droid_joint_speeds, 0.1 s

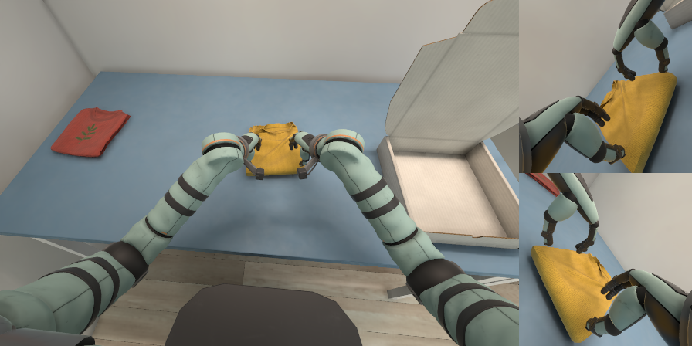R joints 32 17 -27 101 40 -79 38, 536 -62 61, 17 8 -98, 88 43 19, 43, tips 13 11 105, 18 67 106, 3 67 106. L joints 30 14 -28 105 29 -87 52, 523 64 61, 19 -5 -98, -95 24 -19, 44, tips 13 -11 105, 18 -67 105, 3 -68 105. Torso joints 259. Base. Head 5 50. Camera 125 7 573, 55 6 -83, 9 -100 -1

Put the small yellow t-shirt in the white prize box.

[-0.20, 0.01, -0.06, 0.19, -0.11, 0.00, 0.04, 0.46, 0.000, 0.000, 0.000, 0.000, 0.000, 0.000, 0.000, 0.000, 0.000, -0.20, -0.01, -0.09, 0.15, -0.14, 0.02, 0.04, 0.46, 0.000, 0.000, 0.000, 0.000, 0.000, 0.000, 0.000, 0.000, 0.000, 0.000, 0.000, 0.000, 0.00, 0.00, 0.00]
